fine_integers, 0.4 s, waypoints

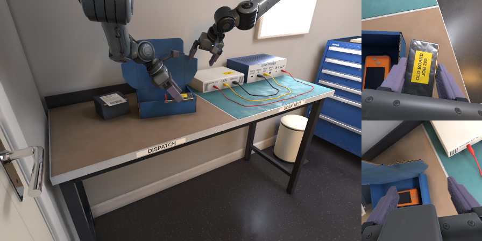R 324 -76 208, 57 16 -81, -11 -96 -27, 94. L 195 81 114, -9 -59 -80, -97 25 -7, 55. Base. Camera -559 354 434, 82 -31 -48, -36 -93 -1
32409,-7639,20815,-27755,2751,-8448,9400,19493,8110,11376,15773,-20912,5967,5518,0,0,0

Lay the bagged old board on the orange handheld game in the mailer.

32451,-7633,20835,-27757,2750,-8454,9400,31392,9164,12031,17584,-19605,5538,5133,-8,-3,1
